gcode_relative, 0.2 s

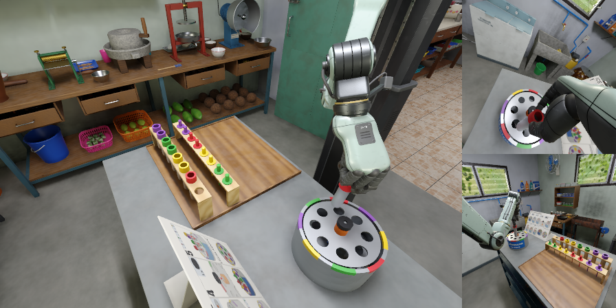R 435 380 251, -10 -12 -99, 24 96 -14, 16, tips 20 31 148, 20 78 150, 8 54 76, -13 51 67. Camera 840 594 648, -32 -69 -65, -90 43 0

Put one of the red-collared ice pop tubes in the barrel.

G91 G1 X-6.8 Y6.5 Z-8.5 A0.4 B0.1 C1.8 S0.5
